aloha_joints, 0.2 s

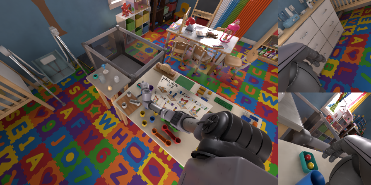R joints 7 20 55 -46 -36 79, 495 -561 75, 14 -33 -93, 67 -66 33, 84, tips 15 -2 124, 25 95 126, 5 97 125, -11 40 66, -27 37 59. L joints -31 7 123 -24 -63 56, 301 363 162, 8 0 -100, -71 -70 -6, 96, tips 15 12 123, 26 -105 124, 5 -106 125, -16 -106 122, -40 -102 103. Torso joints 645. Base. Head -56 58. Camera 199 -57 924, 30 -44 -84, -83 -56 0
[-0.548, 0.120, 2.149, -0.425, -1.106, 0.979, 1.00, 0.015, 0.012, 0.123, 0.026, -0.105, 0.124, 0.005, -0.106, 0.125, -0.016, -0.106, 0.122, -0.040, -0.102, 0.103, 0.124, 0.349, 0.968, -0.795, -0.620, 1.375, 0.87, 0.015, -0.002, 0.124, 0.025, 0.095, 0.126, 0.005, 0.097, 0.125, -0.011, 0.040, 0.066, -0.027, 0.037, 0.059, 0.645, 0.000, 0.000, 0.000, -0.972, 1.004]

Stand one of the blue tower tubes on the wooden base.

[-0.548, 0.120, 2.148, -0.425, -1.106, 0.979, 1.00, 0.015, 0.012, 0.123, 0.026, -0.105, 0.124, 0.005, -0.106, 0.125, -0.016, -0.106, 0.122, -0.040, -0.102, 0.103, 0.140, 0.344, 0.910, -0.845, -0.589, 1.429, 0.78, 0.015, 0.003, 0.124, 0.025, 0.090, 0.126, 0.005, 0.092, 0.125, -0.011, 0.040, 0.066, -0.027, 0.037, 0.060, 0.645, 0.000, 0.000, 0.000, -0.971, 1.004]
